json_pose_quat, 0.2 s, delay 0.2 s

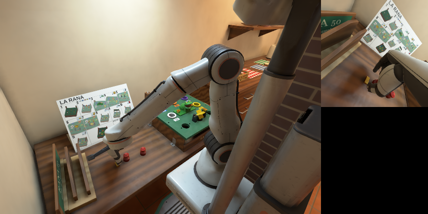R 408 323 59, 0 -14 -99, 99 -11 2, 28, tips 22 33 176, 22 101 178, 9 62 106, -14 57 94, -30 55 85. Base. Camera -142 527 705, 64 -56 -52, -63 -77 5
{"arm": {"position": [0.408, 0.323, 0.059], "rotation": [0.052, 0.745, 0.664, -0.046], "gripper": 0.028, "thumb": [0.022, 0.033, 0.176], "index": [0.022, 0.101, 0.178], "middle": [0.009, 0.062, 0.106], "ring": [-0.014, 0.057, 0.094], "little": [-0.030, 0.055, 0.085]}, "base": [0.000, 0.000, 0.000]}

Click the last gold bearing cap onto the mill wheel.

{"arm": {"position": [0.403, 0.326, 0.049], "rotation": [0.046, 0.748, 0.661, -0.050], "gripper": 0.027, "thumb": [0.021, 0.032, 0.176], "index": [0.021, 0.100, 0.178], "middle": [0.009, 0.062, 0.105], "ring": [-0.014, 0.057, 0.093]}}
